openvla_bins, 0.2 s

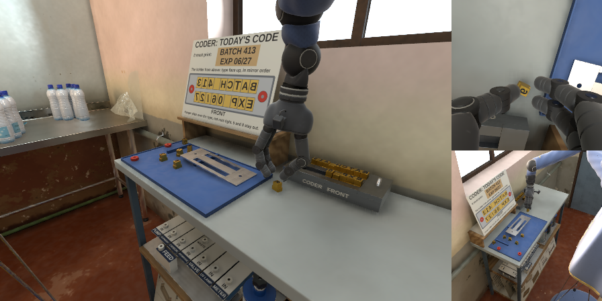R 130 50 571, -10 91 40, -82 -30 49, 17, tips 0 -21 176, 15 20 178, -15 19 178. Base. Camera 320, -2 -93 -36

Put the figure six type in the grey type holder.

128 132 130 123 137 133 30 128 128 128 128 128 128 128 128 128 128 128 128
